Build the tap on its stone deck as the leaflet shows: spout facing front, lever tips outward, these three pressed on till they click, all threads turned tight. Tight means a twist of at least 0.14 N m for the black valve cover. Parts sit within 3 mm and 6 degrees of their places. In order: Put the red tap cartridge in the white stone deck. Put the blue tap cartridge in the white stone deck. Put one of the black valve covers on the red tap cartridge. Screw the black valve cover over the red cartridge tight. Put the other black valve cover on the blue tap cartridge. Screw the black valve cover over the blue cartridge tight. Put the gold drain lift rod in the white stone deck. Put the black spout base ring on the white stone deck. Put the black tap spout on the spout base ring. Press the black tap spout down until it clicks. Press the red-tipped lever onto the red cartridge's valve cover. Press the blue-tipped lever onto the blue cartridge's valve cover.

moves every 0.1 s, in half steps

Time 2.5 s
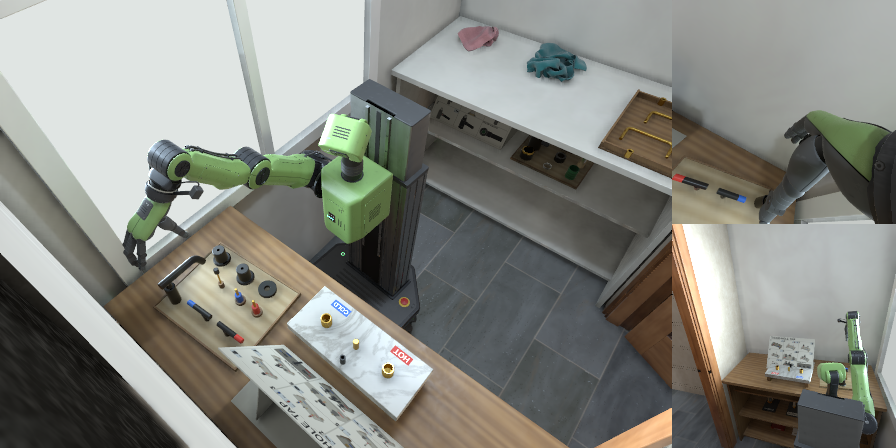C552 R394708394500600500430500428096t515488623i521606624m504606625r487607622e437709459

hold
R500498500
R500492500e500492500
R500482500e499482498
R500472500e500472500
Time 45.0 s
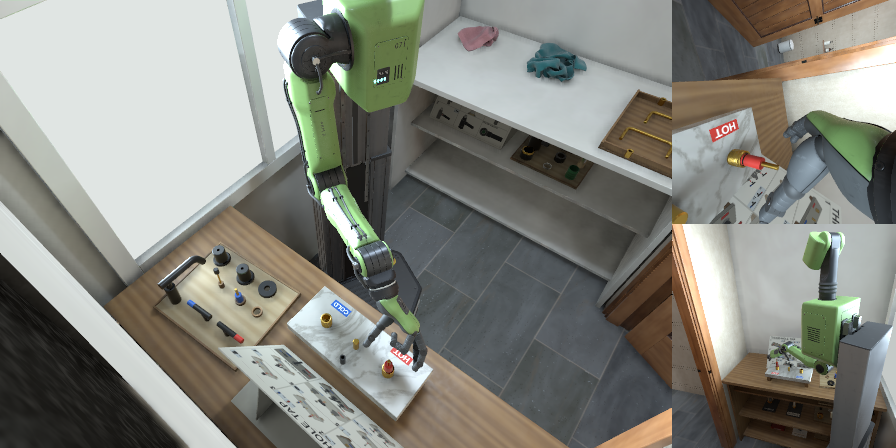C552 R524745346468574441591506460096t515488623i524605624m506606626r490540566e488711448

R498498498506508494500t500516501i500487501m500489500
R498500496510514488500t500515501i500486501m500489500
R498500494515520484500t500512500i500489500m500489500
R498498492519524481500t500513500i500489500m500488500
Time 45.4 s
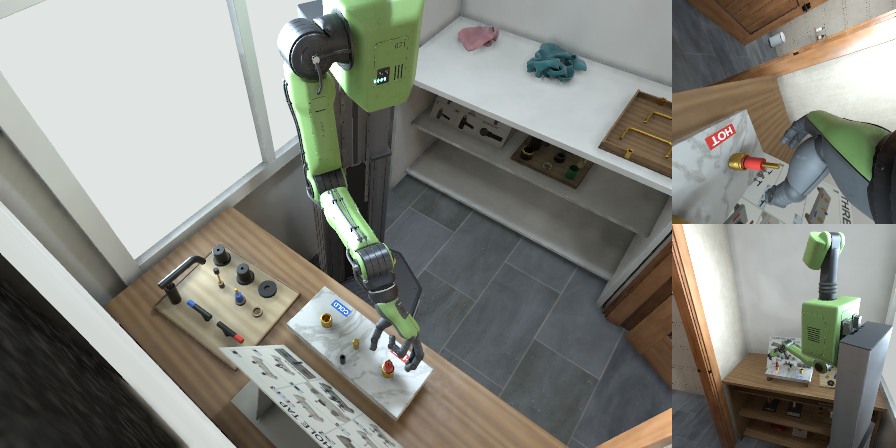C552 R523745345470582452586502449068t515507624i523589626m506591626r490540566e488711445

R498498492519526481500t500513500i500489500m500488500
R498500494519526483500t500512500i500489500m500488500
R498500492517526483500t500509500i500489500m500488500
R498498492517526483500t500499500i500499500m500499500
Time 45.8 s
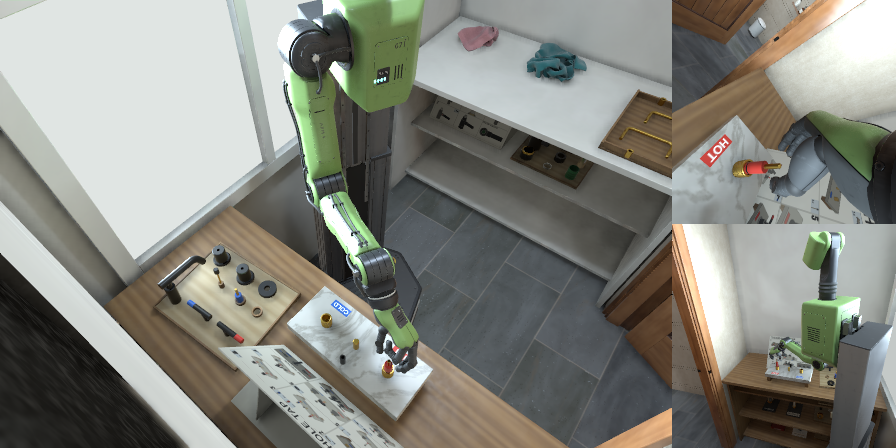C552 R523745344474592469574499433039t515521624i523574626m506575626r490540566e488709440

R498498492517528483500t501504499i500497499m500497499r500500499
R496500494517528485500t500502500i500496500m500495500r500500501
R496500494517528485500t500502500i500497500m500497500r500500501
R496500492515528484500t500507499i500495499m500496499r500500498
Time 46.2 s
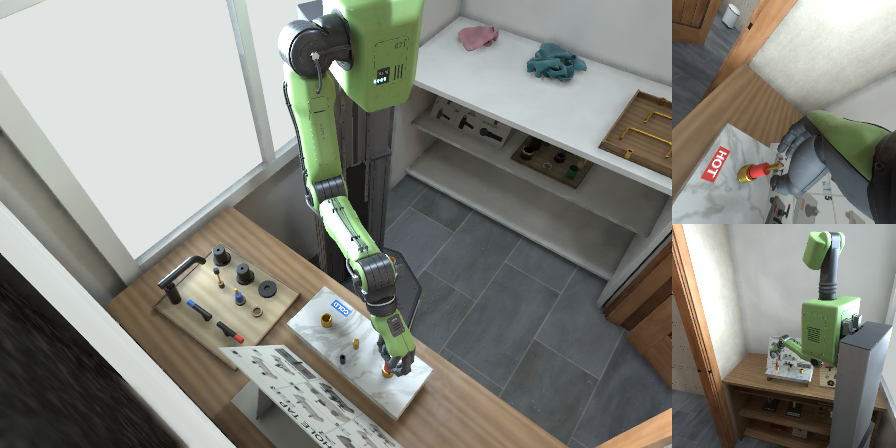C552 R523745343481597486558500418035t515522624i523572625m506573625r490540566e488708435

R496500492515528484500t500502500i500498500m500498500r500500499
R496500494515530484500t500506499i500497500m500496499r500500499
R496500494514530486500t500501500i500500501m500499500r500500501
R496502494512526488500t500497500i500501500
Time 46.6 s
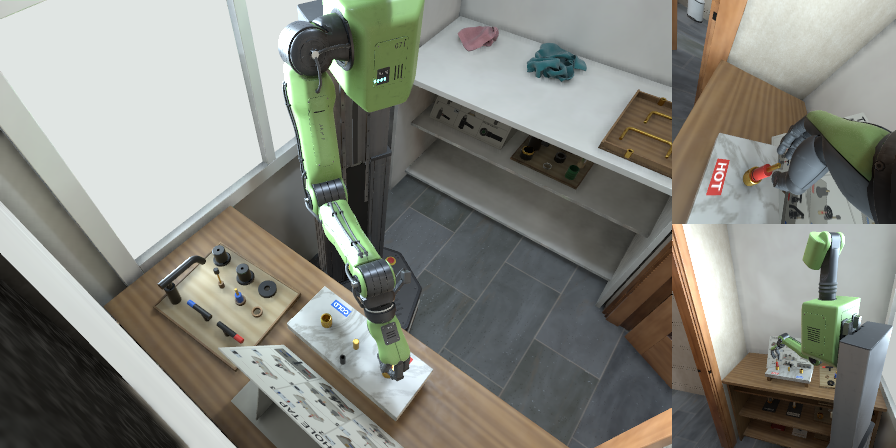C552 R522745342491600500538504408027t515527624i523569626m506569625r490540565e488706431

R498512496506516492500t500496501m500501501r500500501
R500520500502508496500
R500522500
R500520500500500500500
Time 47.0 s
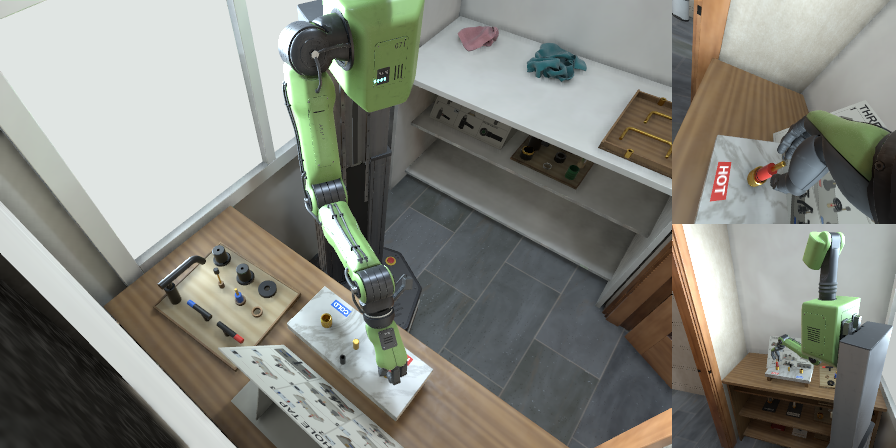C552 R522750342494600503533505406032t515524625i523570625m506570626r490540566e488706430

hold
hold
Rt500502500m500499500
Rt500506500i500495500m500495500
Rm500495500
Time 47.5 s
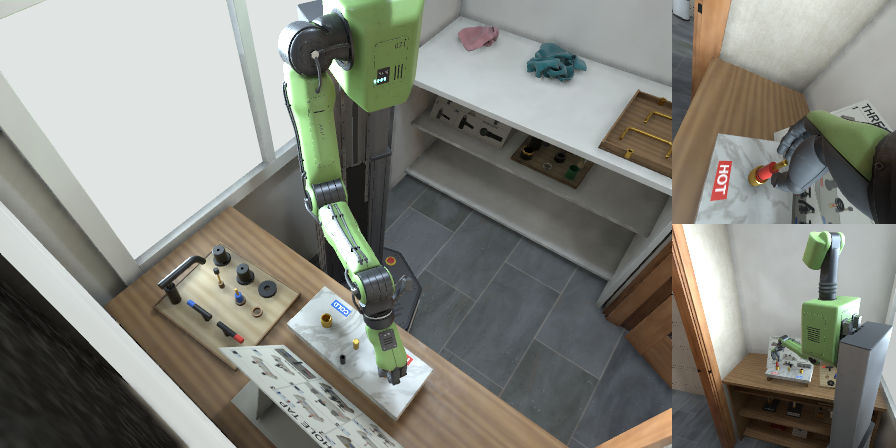C552 R522750342494600503533505406026t515527625i523568625m506567626r490540566e488706430

Rt500505500i500495500m500494500
Rt500504500i500495500m500494500
Rt500504500i500495500m500494500
Rt500505500i500495500m500494500
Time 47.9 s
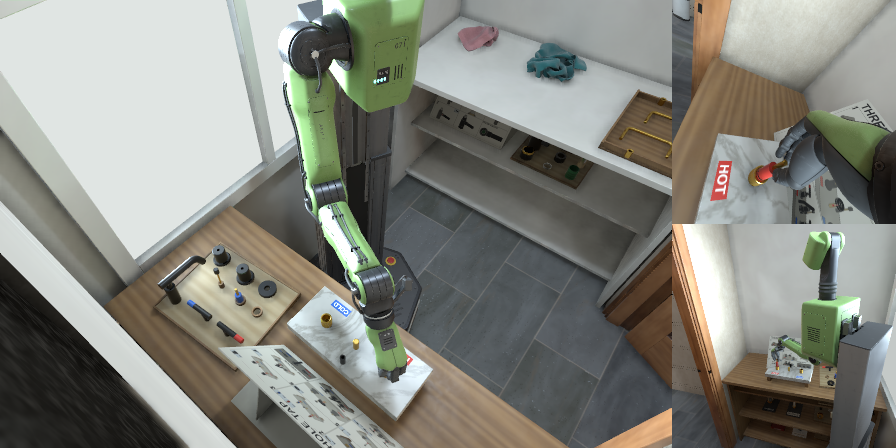C552 R522750342493600503533505406015t515532625i523562625m506561626r490540566e488706430

Rt500505500i500495500m500494500
Rt500505500i500495500m500494500
R500502500t500499500i500495500m500494500
Ri500495500
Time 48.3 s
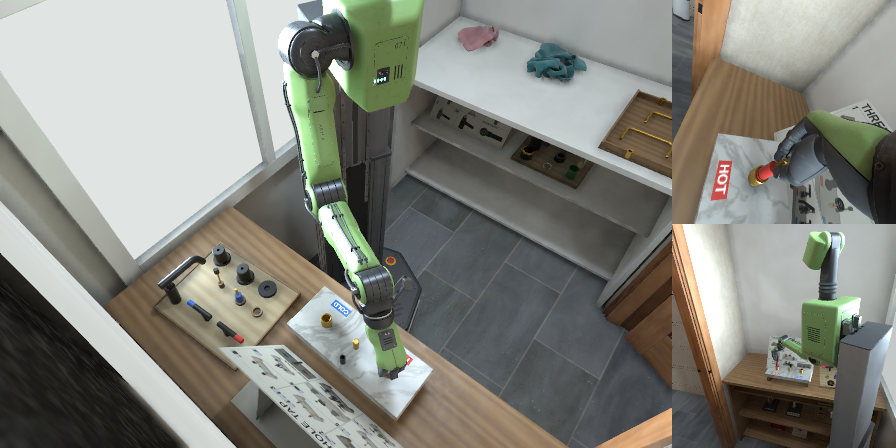C552 R522750342494600503533505406004t515535625i524555626m506552626r490540566e488706430

Ri500494500
Rt500507498i500499499m500498498
Rt501512497i499497498m500497498r500500498
Rt501515496i498496497m500495497r500500497
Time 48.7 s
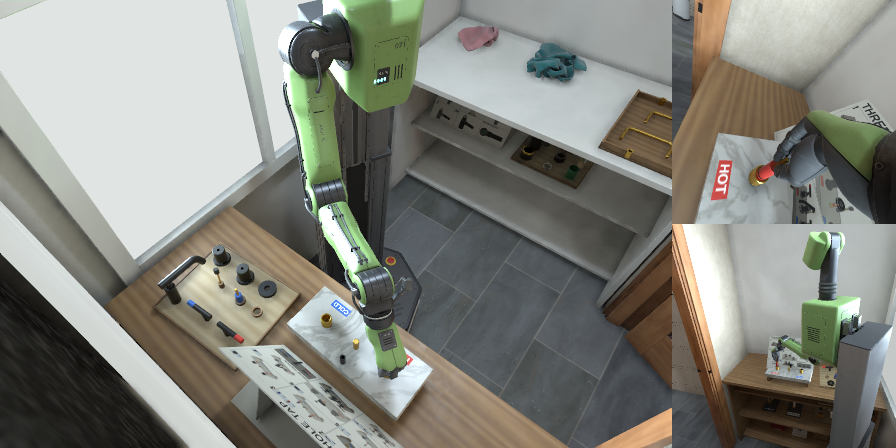C552 R522751342493600503533505406000t515538624i524555626m506549624r490540565e488706430

R500498500t501506498i499496498m500499499r500500497
Rt501505499i499494498m500499500r500500497
Rt502506498i498493497m500498499r500500497
R502500502t502507498i498493497r500500497
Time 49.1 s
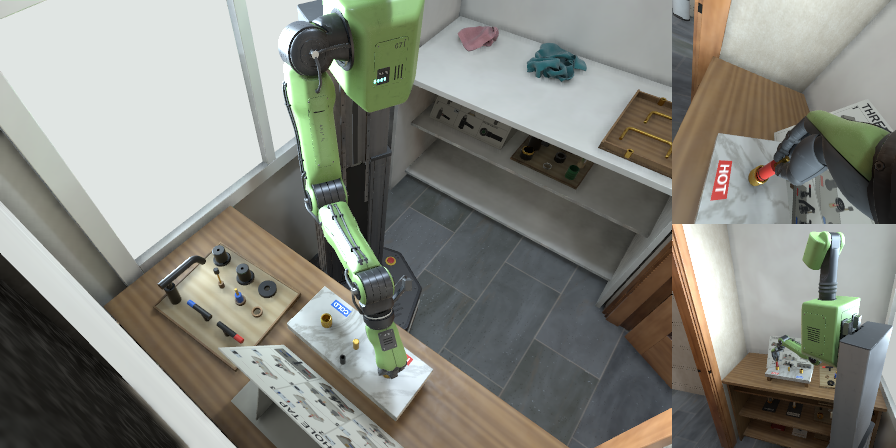C552 R522751342493600503533505406000t514539624i524554625m506548623r490540561e488706430

R502500506t502508498i498493497r500500497
R502502510500498500500r500501497
R504504512
R504510510t503508497i498492497m499498499r500501498
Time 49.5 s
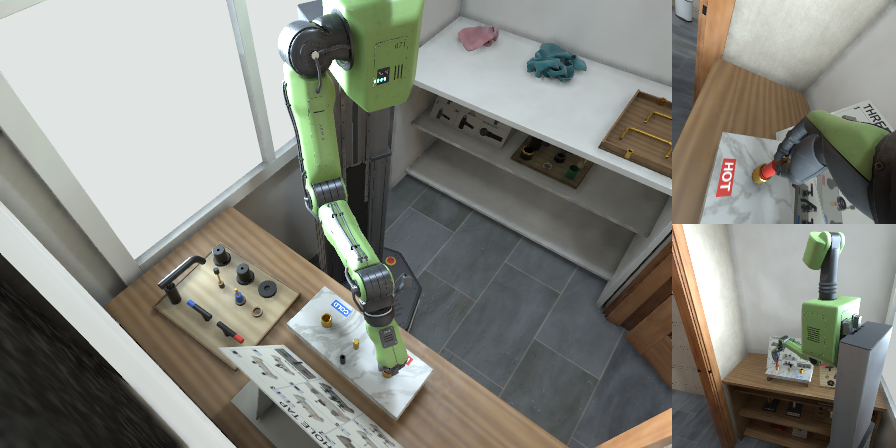C552 R523751344494600503534505406000t514540624i524554625m506547623r490541557e488706431

R502520506t503509497r500501499
R500524504t503510496i498491497m500498499r500501499
R498524502t502512496i499494498r500502499
R496520502
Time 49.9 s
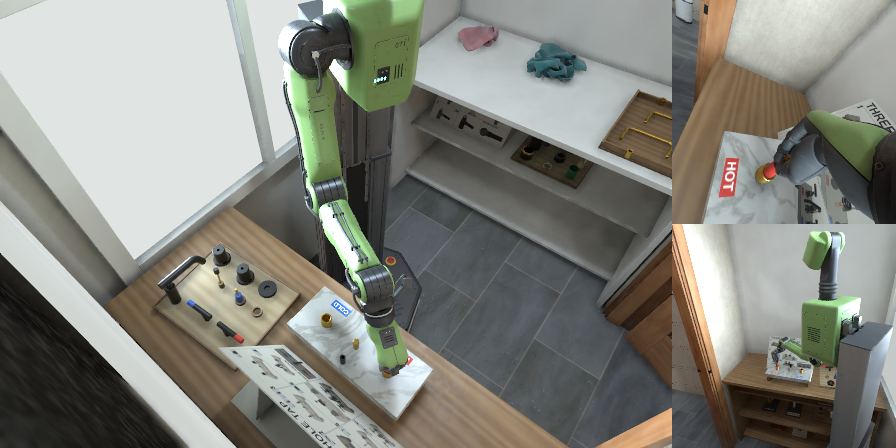C552 R523753344494600502534504406000t515541623i524553625m506547623r490543556e488707432

R496518504
hold
hold
hold
R494520504
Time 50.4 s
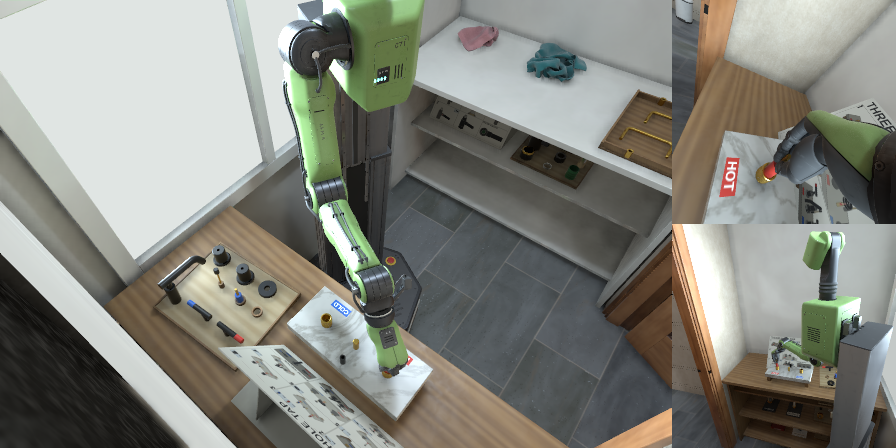C552 R523753344494600502534504406000t515541623i524553625m506547623r490544556e488707432

R494526506
R492530508
R492530508
R492526506504500502500
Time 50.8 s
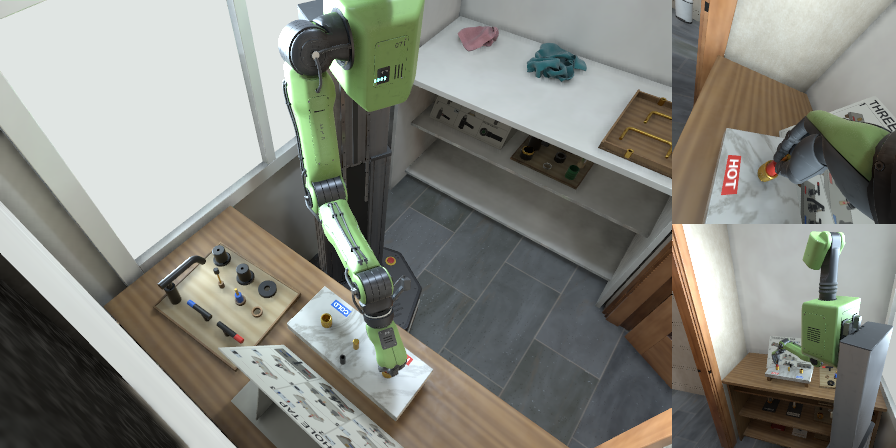C552 R523756344495600502534503406000t515541623i524554625m506547623r490544556e488707433

hold
hold
hold
R494520502
R494526500
